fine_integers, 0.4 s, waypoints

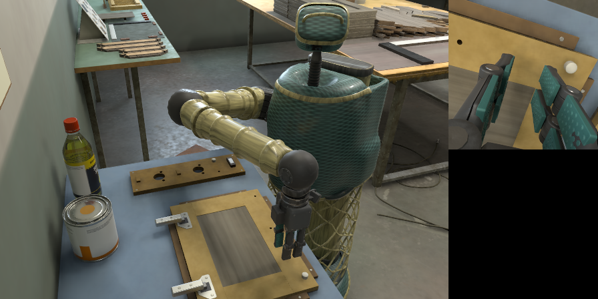R 634 339 74, 1 -1 -100, 46 89 0, 32. Base. Camera 1223 708 778, -60 -60 -53, -71 71 0
63366,33902,7450,7394,30391,-40,3234,0,0,0

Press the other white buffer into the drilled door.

58093,19720,7406,7404,30449,-121,3234,4,0,6
